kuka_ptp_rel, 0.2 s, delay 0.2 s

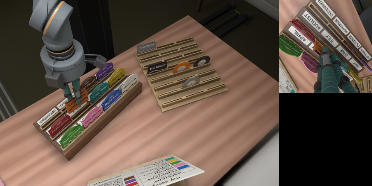R joints 9 36 48 96 -14 38 29, 498 -331 135, 1 -6 -100, -99 -15 0, 14. Torso joints 858. Base. Camera 922 -416 764, -43 33 -84, 61 79 0

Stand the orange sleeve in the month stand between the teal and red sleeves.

PTP_REL {A1 0.10, A2 -0.05, A3 0.40, A4 -0.08, A5 -0.02, A6 -0.43, A7 -0.15}
GRIP(10.1)
